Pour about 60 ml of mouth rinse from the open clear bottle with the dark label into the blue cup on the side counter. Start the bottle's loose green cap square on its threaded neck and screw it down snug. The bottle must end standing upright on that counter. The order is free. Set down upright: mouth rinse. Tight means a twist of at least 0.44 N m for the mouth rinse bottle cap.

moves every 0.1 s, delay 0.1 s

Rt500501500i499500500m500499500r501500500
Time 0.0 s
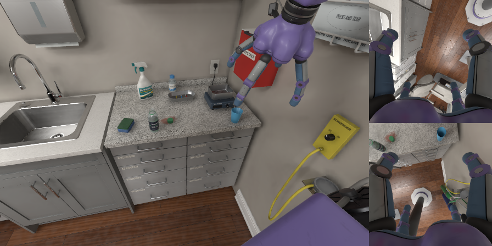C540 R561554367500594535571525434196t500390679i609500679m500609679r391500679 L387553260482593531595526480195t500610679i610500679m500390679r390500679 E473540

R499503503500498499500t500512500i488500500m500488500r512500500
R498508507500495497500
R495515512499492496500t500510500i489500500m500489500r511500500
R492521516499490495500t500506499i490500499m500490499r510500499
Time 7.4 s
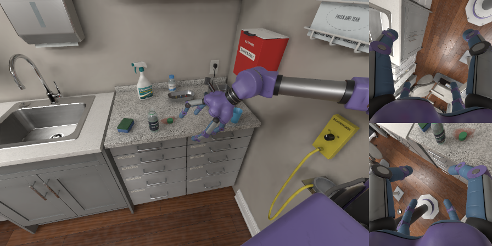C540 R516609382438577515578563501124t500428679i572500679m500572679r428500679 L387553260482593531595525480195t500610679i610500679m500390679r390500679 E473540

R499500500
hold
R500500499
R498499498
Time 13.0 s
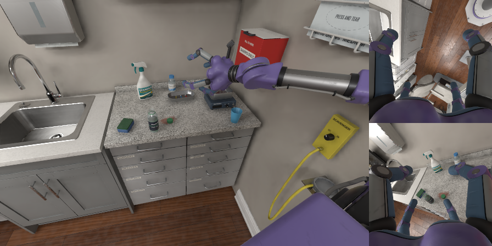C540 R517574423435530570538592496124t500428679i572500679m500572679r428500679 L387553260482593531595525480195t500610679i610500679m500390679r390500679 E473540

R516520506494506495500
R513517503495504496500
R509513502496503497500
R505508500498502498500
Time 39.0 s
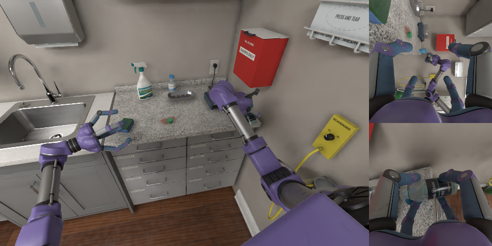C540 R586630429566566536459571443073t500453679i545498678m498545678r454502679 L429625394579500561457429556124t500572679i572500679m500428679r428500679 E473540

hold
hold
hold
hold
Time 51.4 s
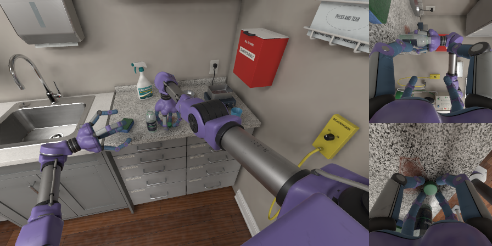C540 R479655436500600500486500401048t500466679i533500679m500533679r467500679 L429625394579500561457429556124t500572679i572500679m500428679r428500679 E473540

hold
Rt500505500i495500500m500495500
Rt500505500i495500500m500495500r506500500
Rt500505500i495500500m500495500r506500500
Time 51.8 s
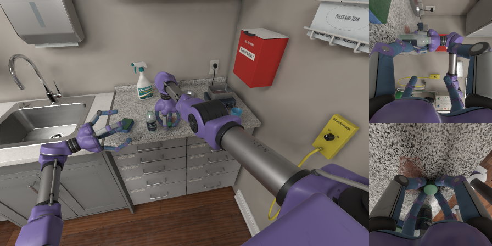C540 R479655436500600500486500401038t500471679i529500679m500529679r472500679 L429625394579500561457429556124t500572679i572500679m500428679r428500679 E473540

Rt500505500i495500500m500495500r506500500
Rt500501499i498500499m500499499r503500499
Rt500509495i486500493m500487493r514500492
Rt500518490i474500485m500475485r526499484
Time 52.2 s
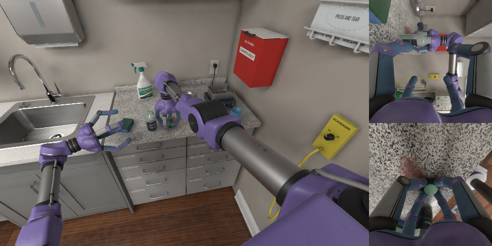C540 R479655436499600500486500401034t500474679i527500680m500527679r475500680 L429625394579500561457429556124t500572679i572500679m500428679r428500679 E473540

R500500500t500523486i467500479m500468480r533499478
Rt500522487
Ri468499480r532500480
R500498500
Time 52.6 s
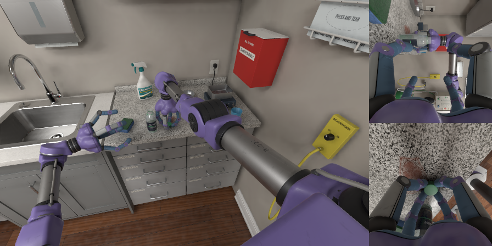C540 R479655436500600500486500401029t500476678i525501678m500525678r477500678 L429625394579500561457429556124t500572679i572500679m500428679r428500679 E473540

R500490502500499500500
R500481503501497500500
R500471506502492500500
R501469506502488500500
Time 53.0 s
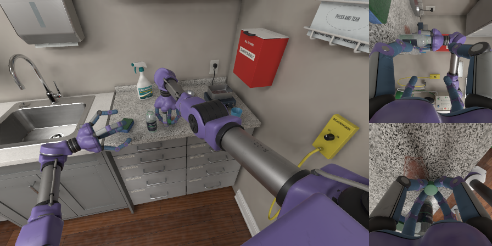C540 R479650437500600501489501401029t500476678i525501678m500525678r477500678 L429625394579500561457429556124t500572679i572500679m500428679r428500679 E473540

R500466507503484500500
R499469505503482499500
R497472503503482499500
R495473502502482499500i468498480m499470482r531501480
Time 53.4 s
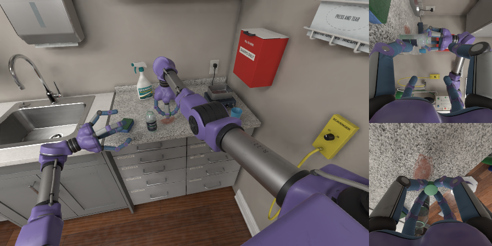C540 R479636440499600505513505401029t500476678i525501678m500525678r477500678 L429625394579500561457429556124t500572679i572500679m500428679r428500679 E473540

R494477500501481499500
R492478499501481499500
R490480497501481499500
R488481496500481499500
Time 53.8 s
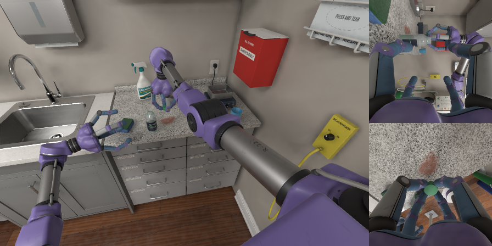C540 R476626440499600507539507408029t500476678i525501678m500525678r477500678 L429625394579500561457429556124t500572679i572500679m500428679r428500679 E473540

R486483494500482499500
R484484492499482499500
R483487490499482499500
R481487489498481499500
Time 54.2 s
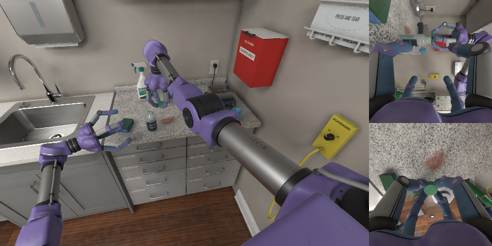C540 R470619437498600506563506422029t500476678i525501678m500525678r477500678 L429625394579500561457429556124t500572679i572500679m500428679r428500679 E473540

R480490487498482498500
R480491485497483498500
R481495484497484499500
R483498486497487500500
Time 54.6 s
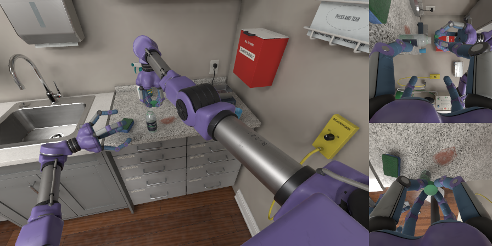C540 R461615431499600503581502441029t500476678i525501678m500525678r477500678 L429625394579500561457429556124t500572679i572500679m500428679r428500679 E473540

R487503488498491500500
R491505491498494499500
R496505495
Ri467497479r531502480
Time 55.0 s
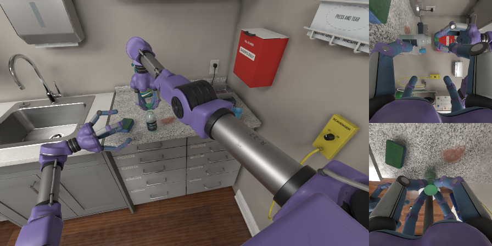C540 R457616426500600500588500452029t500476678i525501678m500525678r477500678 L429625394579500561457429556124t500572679i572500679m500428679r428500679 E473540

hold
hold
R500504500
R500509500500500501500
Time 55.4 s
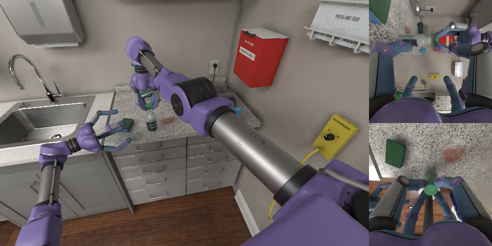C540 R456616426500600500588500452030t500476678i525500678m501525678r477501678 L429625394579500561457429556124t500572679i572500679m500428679r428500679 E473540

R500512501
R500509501
R500504500
R500503500
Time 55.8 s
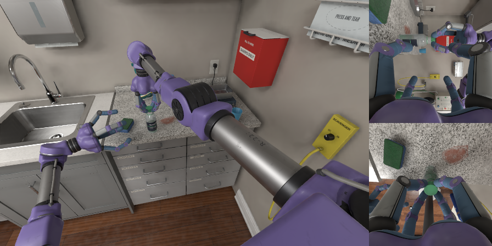C540 R456620426499600500588500452030t500476678i525500678m501525678r477501678 L429625394579500561457429556124t500572679i572500679m500428679r428500679 E473540

R500504500
hold
R500502500
R500502500
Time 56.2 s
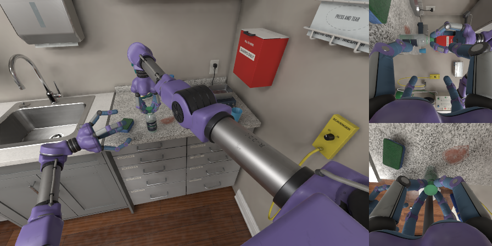C540 R456621426499600500588500452030t500476678i525500678m501525678r477501678 L429625394579500561457429556124t500572679i572500679m500428679r428500679 E473540

R500502500
R500503500
R500504500
R500504500
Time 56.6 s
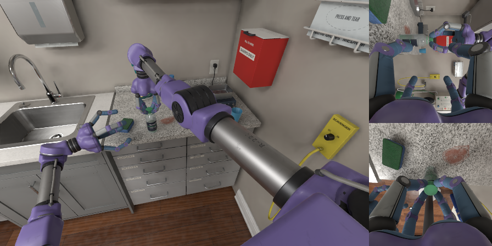C540 R456623426499600500588500452030t500476678i525500678m501525678r477501678 L429625394579500561457429556124t500572679i572500679m500428679r428500679 E473540

hold
R500502500
hold
hold
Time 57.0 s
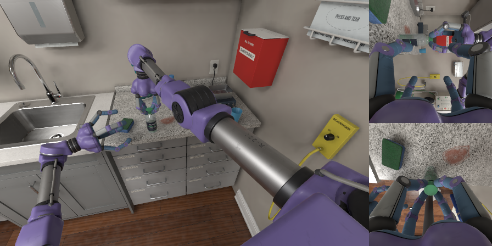C540 R456623426499600500588500452029t500476678i525500678m501525678r477501678 L429625394579500561457429556124t500572679i572500679m500428679r428500679 E473540

R500503500500501500500
R500504500500510500500
R500505500500519500500
R500506500500527500500i467498479m497470482r531501481
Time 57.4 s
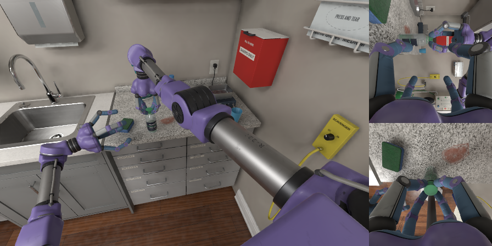C540 R456623427499600500583501444029t500476678i525500678m501525678r477501678 L429625394579500561457429556124t500572679i572500679m500428679r428500679 E473540

R500507499500532500500
R501507499499534500500
R501507500499535500500
R501507500499535500500
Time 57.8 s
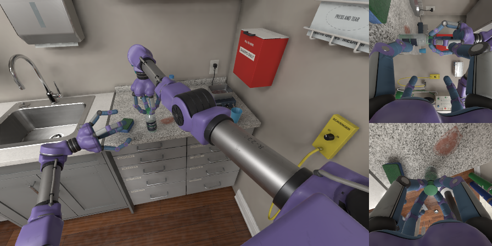C540 R456623427499600500550501414029t500476678i525500678m500525678r477501678 L429625394579500561457429556124t500572679i572500679m500428679r428500679 E473540

R500507499499535500500
R500507499499535500500
R500507499500534500500
R500507499500534499500
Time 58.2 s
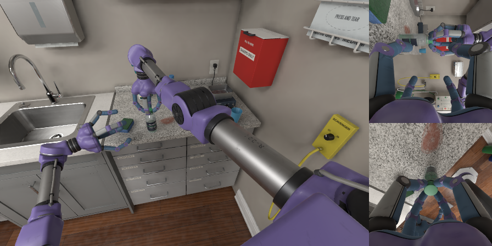C540 R456623427499600500502500400029t500476678i525500678m500525678r477501678 L429625394579500561457429556124t500572679i572500679m500428679r428500679 E473540

R500507499499535500500
R500507499499535500500
R501507499499534500500
R500507499499534500500
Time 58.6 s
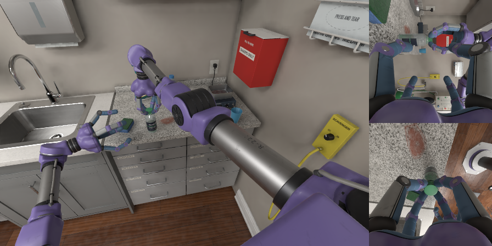C540 R456623427499600501455500411029t500476678i525500678m500525678r477501678 L429625394579500561457429556124t500572679i572500679m500428679r428500679 E473540

R500507499499535500500
R500508499499535500500
R500508499499535500500
R500507499499535500500
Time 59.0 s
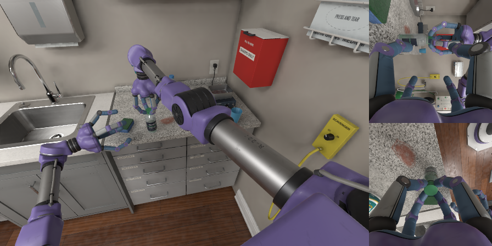C540 R456623427499600501418500443029t500476678i525500678m500525678r477501678 L429625394579500561457429556124t500572679i572500679m500428679r428500679 E473540

R500507499499534500500
R500507499499534500500
R500507499499535500500
R500507499500535500500
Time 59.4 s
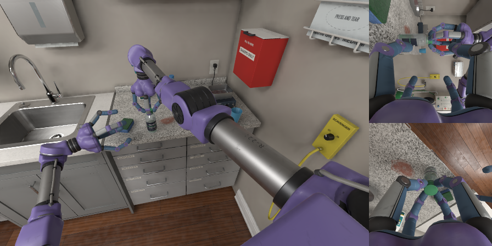C540 R456623427499600500401499489029t500476678i525500678m500525678r477501678 L429625394579500561457429556124t500572679i572500679m500428679r428500679 E473540

R500507499500534500500
R500507499499534500500
R499507499499535500500
R499508499499535500500
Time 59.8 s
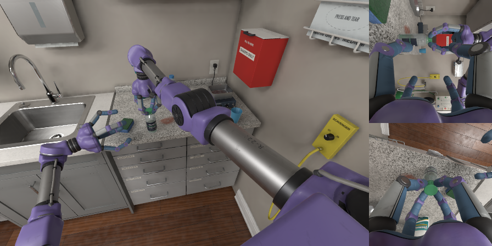C540 R456623427500600500407499538029t500476678i525500678m500525678r477501678 L429625394579500561457429556124t500572679i572500679m500428679r428500679 E473540

R500508500499535500500t501520488i467499479r531500481
R500507500499535500500
R500507500500534500500
R500507500500534500500
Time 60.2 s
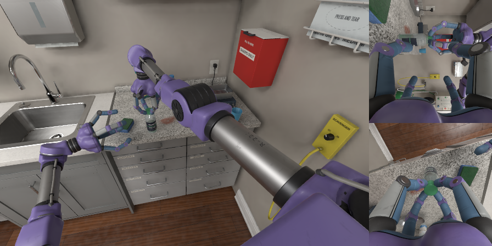C540 R456624427500600500437500578029t500476678i525501678m500525678r477500678 L429625395579500561457429556124t500572679i572500679m500428679r428500679 E473540

R500507499500535500500
R500508499499535500500
R500508500499535500500
R501507500500534500500
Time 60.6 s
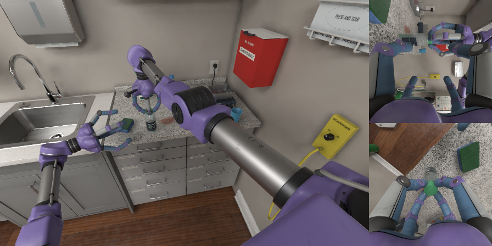C540 R456624427500600500482500598029t500476678i525501678m500525677r477500678 L429625395579500561457429556124t500572679i572500679m500428679r428500679 E473540

R501507500500530500500
R501507500500525500500
R501507500499515500500
R501507500499506500500
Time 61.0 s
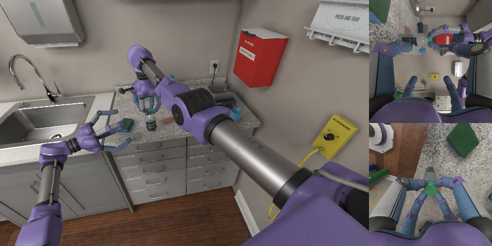C540 R456624427499600501521499598029t500476678i525501678m500525677r477500678 L429625395579500561457429556124t500572679i572500679m500428679r428500679 E473540

R501507500
Rt501520489i467498479r531502481
hold
R501504498499498500500 L502501502
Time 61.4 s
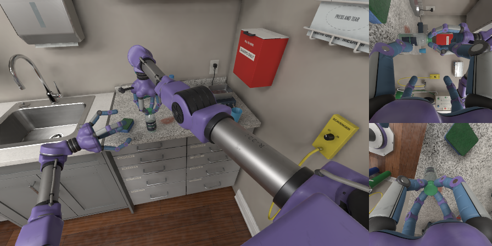C540 R456624427499600500523500597029t500476678i525501678m500525678r477501678 L429625395579500561457429556124t500572679i572500679m500428679r428500679 E473540

R500499495499495500500 L505504504
R499493491498491500500 L509506506
R500487488498488500500 L512507508
R502481487499485500500 L514508510
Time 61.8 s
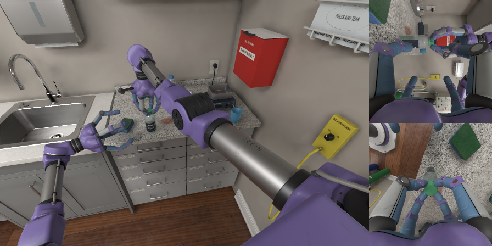C540 R456622424499600498514502599030t500476678i525501678m500525678r476500678 L432627396579500561457429556124t500572679i572500679m500428679r428500679 E473540

R504481486499482500500 L515510511
R505482487500483500500 L514510510
R504484489501485499500 L512508509
R503488492501488499500 L509506507
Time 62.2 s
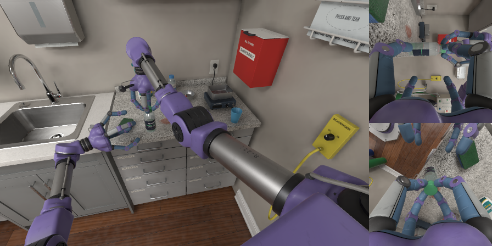C540 R458615419499600499490501600030t500476678i525501678m500525678r476500678 L437630401579499561457429556124t500572679i572500679m500428679r428500679 E473540

R501491495501491499500 L507505505
R501495497500495500500 L505503503
R500497498
hold
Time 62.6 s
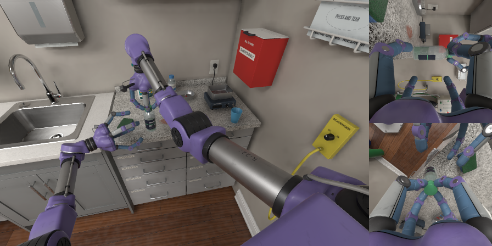C540 R458612417500600500479500598030t500476678i525501678m500525678r476500678 L440632403579500561457429556124t500572679i572500679m500428679r428500679 E473540

R500499500 L500500500
hold
L501500501t500495500i495500500m500505500r505500500
R500499500500499500500 L507501505
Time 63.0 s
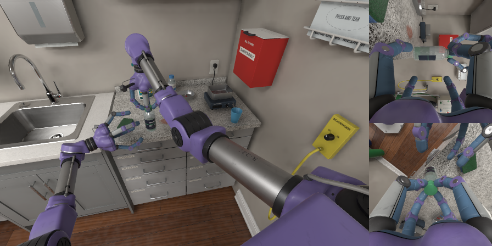C540 R458612417500600500479500598030t500476678i525501678m500525678r476500678 L440632403579500561457429556124t500572679i572500679m500428679r428500679 E473540

L513502510499500501500t500495500i495500500m500505500r505500500
L519503514t500495500i495500500m500505500r505500500
L522503516t500495500i495500500m500505500r505500500
L523502516t500495500i495500500m500505500r505500500
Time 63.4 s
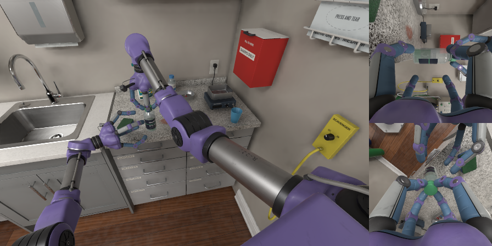C540 R458611417500600500478500598030t500476678i525501678m500525678r476500678 L446633407579501561457429556112t500565679i566500679m500434679r434500679 E473540

L520502515t500495500i495500500m500505500r505500500
L516501512t500494500i495500500m500505500r505500500
L512500510t500494500i495500500m500505500r505500500
Rt501520488i467497479m499470482r532502480 L510500508t500494500i494500500m500506500r505500500
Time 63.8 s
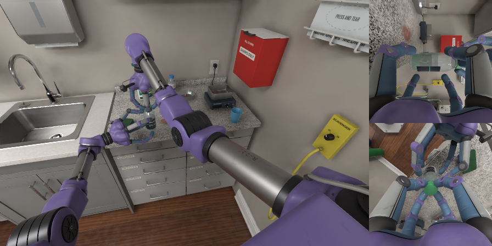C540 R458612417500600500478500598030t500476678i525501678m500525678r476500678 L454634413579501561457429556099t500559679i560500679m500440679r440500679 E473540

L509501507t500494500i494500500m500506500r506500500
L506500505t500494500i494500500m500506500r506500500
Lt500494500i494500500m500506500r506500500
Lt500499500i494500500m500506500r506500500
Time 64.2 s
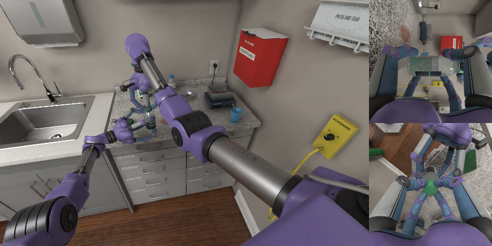C540 R458612417500600500478500598030t500476678i525500678m500525678r476500678 L457634416579501561457429556085t500551679i554500679m500446679r446500679 E473540

Li494500500m500506500r506500500
Lt500498499i499500499m500502499r501500499
Lt500490497i491499497m500509497r509500497
Lt500484495i482499494m500518494r518501494
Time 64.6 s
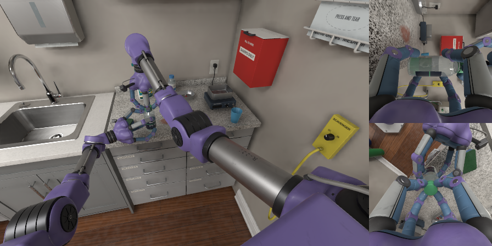C540 R458611417500600500478500598030t500476678i525500678m500525678r476500678 L457634416579501561457429556082t500551679i551501679m500449679r449500679 E473540

Lt500481493i475499491m501524491r525501491
Lt500483494i477499492
Li480498493m503522492r523503492
Li481497494m504521493r522504493
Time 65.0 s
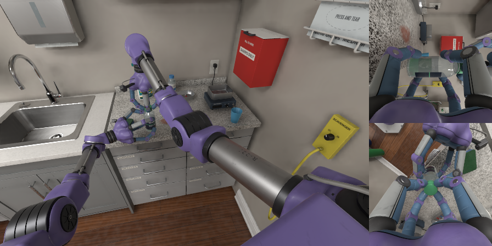C540 R458612416500600500479500598029t500476678i525500678m500525678r476500678 L457634416579501561457430556075t500547678i546502677m498453678r452498678 E473540

Li481496493
Lr521505492
R500499500501503500500
R500499500500508500500 Li481495493m505521493r521506492
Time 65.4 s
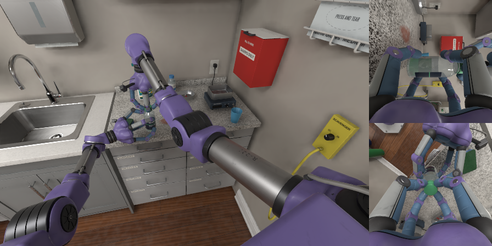C540 R458612417500600500479500598029t500476678i525500678m500525678r476500678 L457634416579501561457430556075t500547678i546502677m498453678r453498678 E473540

R500499500500512500500
R500499500500513500500 Li481494493r521507493
R500499500500513499500
R500499500500513499500
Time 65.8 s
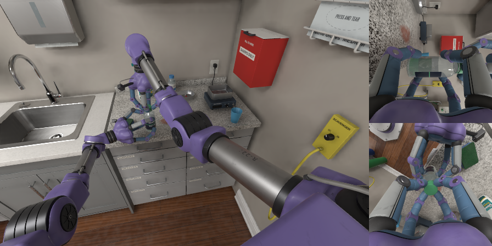C540 R458612416500600499495500600030t500476678i525499678m501525678r477502678 L457634416579501561457430557075t500548678i546502678m498453678r453498678 E473540

R500499501501513500500 Lt500483494m506520493r521508493
R500500500501514500500t501521489i467501479m495471483r531498481
R500499500500514500500
R500499500500513500500t501521489i467505479m493471483r530495481 Li481493494m507520494r521509493
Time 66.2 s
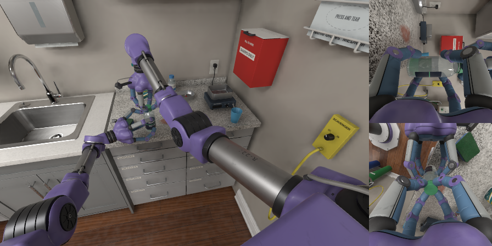C540 R458612416500600500515500599030t500476678i525496678m503525677r478504678 L457634416579501561457430557075t500548678i546502678m498453677r453499678 E473540

R500499501501513500500
R500500501501514500500
R500499501500514500500t501521488i467507479m491471483r530493481 Li480492493r520509493
R501499500500514500500
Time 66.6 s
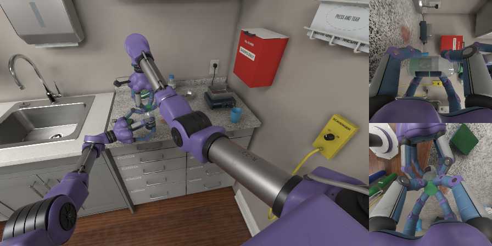C540 R458612416500600500532500595029t500476678i525495678m504525678r478505678 L457634415580501561457430557075t500548679i546502678m498454677r453499678 E473540

R501499501501513500500t501521488i467510479m489471483r530490481 Lm508519494r520510493
R500500501501509500500t501521488m489471482
R500500501500507500500t501521488i467511479m488471482r530489481
R500500500500506500500t501521488i467512479r530488481
